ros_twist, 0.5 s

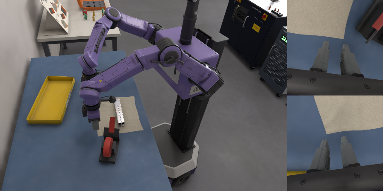R 540 -72 64, 0 0 -100, 26 97 0, 26. L 592 125 64, 0 0 -100, 26 97 0, 26. Base. Camera 727 767 844, -37 -63 -68, -88 47 5

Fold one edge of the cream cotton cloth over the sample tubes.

right_twist: {linear: {x: -0.001, y: 0.000, z: -0.082}, angular: {x: 0.00, y: 0.00, z: 0.00}}
right_gripper: {position: 0.026}
left_twist: {linear: {x: 0.002, y: 0.001, z: -0.082}, angular: {x: 0.00, y: 0.00, z: 0.00}}
left_gripper: {position: 0.026}
cmd_vel: {linear: {x: 0.000, y: 0.000}, angular: {z: 0.000}}
